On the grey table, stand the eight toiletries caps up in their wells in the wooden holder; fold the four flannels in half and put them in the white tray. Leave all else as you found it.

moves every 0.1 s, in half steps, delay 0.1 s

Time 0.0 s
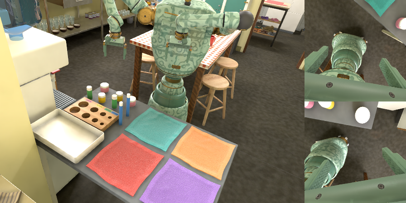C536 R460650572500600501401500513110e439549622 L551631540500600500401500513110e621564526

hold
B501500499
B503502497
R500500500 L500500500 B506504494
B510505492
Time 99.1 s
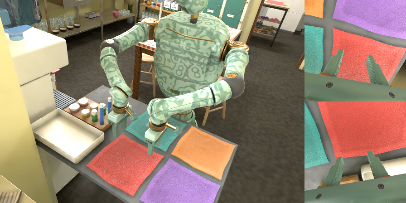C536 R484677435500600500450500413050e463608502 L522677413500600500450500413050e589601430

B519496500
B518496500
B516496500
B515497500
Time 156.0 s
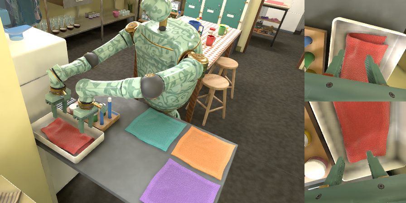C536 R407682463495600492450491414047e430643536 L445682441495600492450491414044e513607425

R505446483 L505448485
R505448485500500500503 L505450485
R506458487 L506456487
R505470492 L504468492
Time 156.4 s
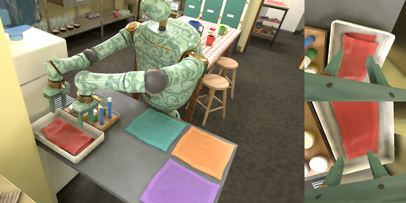C536 R408671460495600492450491414050e430636532 L446672438495600492450491414049e516600424

R501484497 L503484497
hold
hold
R502498499
B500500501
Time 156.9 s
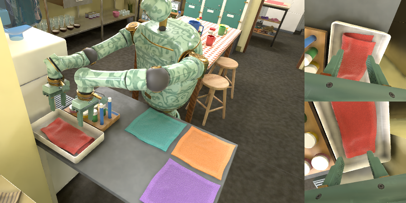C536 R408669459495600492450491414050e430634530 L446669437496600492450491414049e517598423

B497502509
B493506525
L504498499 B489510542
B485513555
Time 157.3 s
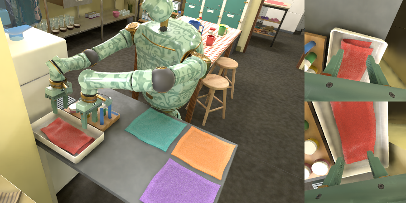C536 R415669452496600492454491412050e433634526 L453669433496600492454491412049e523598423

B482515564
L503498503501500502500 B481515567
B482515565
B484513558
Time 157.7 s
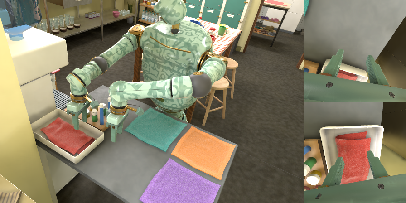C536 R445669429497600491472491405050e448633506 L487669417497600491472491405049e555598420

L498498501 B487511545
B491507530
B496503513
hold
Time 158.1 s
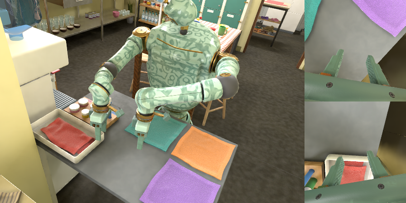C536 R466668419498600491483491402050e462633493 L508669411498600491483491402049e580598423

hold
hold
hold
hold
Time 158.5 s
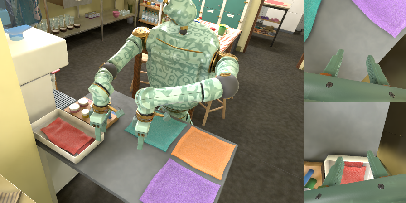C536 R466669418498600491483491402050e462633493 L509669411498600491483491402049e580598423

hold
R507500512500502500500 L507500508500502500500
R518500525502506499500 L517500517502506499500
R526500542502510499500 L527500526502510499500
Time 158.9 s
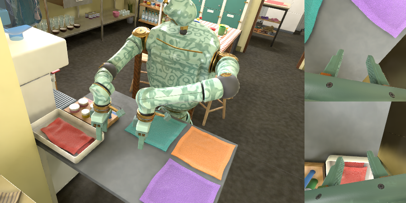C536 R467669419498600491483491402050e461634494 L509669412498600491483491402049e581598423

R534500551504512499500 L532500535502512499500
R546500566504514499500 L543502546504514499500
R554502578506516498500 L547504553506516498500
R558504583506518498500 L550504556506518498500
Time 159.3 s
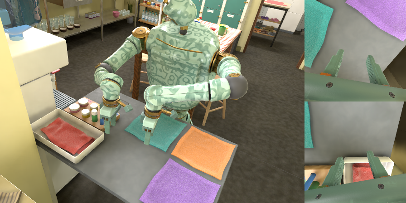C536 R474669430498600492474492404050e455638499 L516669419498600493474493404049e588596422

R558504581505520496500 L550504556506518498500
R560504582507520495500 L549504557505518496500
R561504584508518497500e476488517 L549504557505520496500
R560506582508518497500e482492515 L546508556506520498500
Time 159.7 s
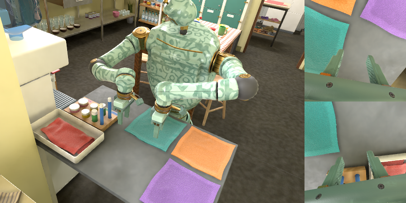C536 R488670450499600496459496409050e447637506 L528670432499600497460497409049e596596420

R560512582507518495500e485494512 L545512558506518498500
R554518578506512498500e491502512 L544520563504512499500
R548526572 L544526567
R545532569502502499500 L542532568
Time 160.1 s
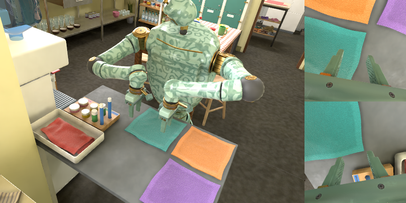C536 R498673465500600499451499413050e444636509 L537673443500600500450499413049e602596420

R541536566 L539534566
R534532558 L532532558
R528526547e507526508 L529526549
R521518535 L521520535
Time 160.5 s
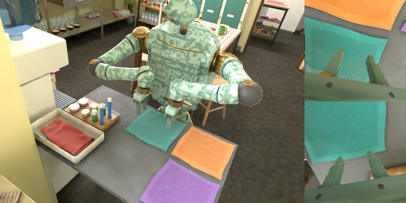C536 R507681480500600500450499414050e444640511 L546681458500600500450500413049e602601419

R516514526 L513514525
R509508514 L507506514
hold
hold
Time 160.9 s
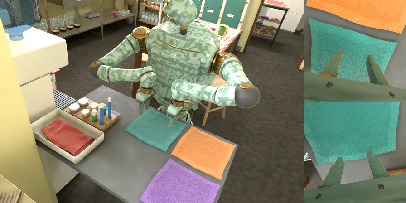C536 R510684485500600500450500414050e445644512 L548683463500600500450500413049e601604419

L500500500
hold
hold
L500500500
L500502500
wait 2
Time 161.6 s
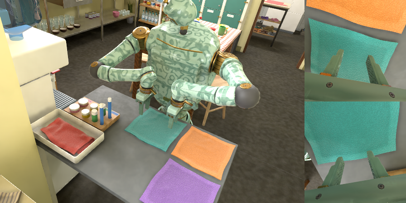C536 R510684485500600500450500414050e445644512 L548684463500600500450500413049e601604419

hold
R501504502 L501504502
R501510504 L501510502
R500518506 L501518502
R500524506 L498522501499500498500
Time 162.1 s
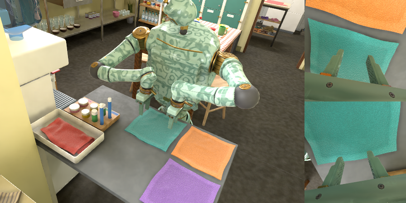C536 R510685485500600500450500414050e445644513 L548685463500600500450500413049e600605419

R500530506 L498528501
R500534506 L501534502
R502536506e509538524 L501538502502500499500
R501536504 L500536500
